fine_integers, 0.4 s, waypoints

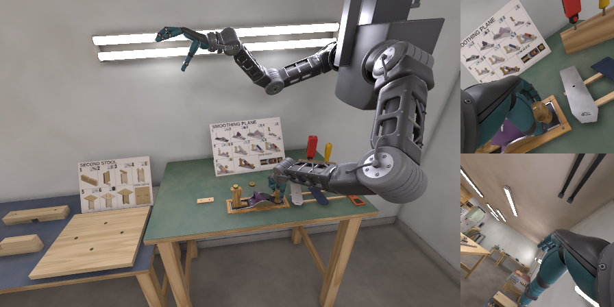R 720 127 651, 74 35 -57, 52 24 82, 96, tips 15 -12 123, 21 106 124, 4 106 125, -13 107 122. L 325 129 52, -3 0 -100, -25 97 1, 46, tips 15 -17 125, 24 -77 125, 6 -77 126, -10 -40 66. Base. Camera 436 903 680, 11 -87 -47, -99 -10 -5
71977,12654,65095,12989,20345,10636,9600,1501,-1206,12306,2110,10568,12423,396,10636,12531,-1253,10675,12161,32519,12858,5216,3958,-30873,-129,4563,1468,-1654,12454,2416,-7717,12512,630,-7718,12559,-1036,-3991,6552,0,0,0

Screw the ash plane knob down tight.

71997,12660,65096,12989,20334,10634,9600,1492,-1200,12307,2112,10562,12425,393,10631,12533,-1256,10666,12164,32490,12705,5195,13902,-27938,-111,4563,1464,-1665,12455,2412,-7815,12602,629,-7723,12555,-1036,-3990,6562,57,14,0
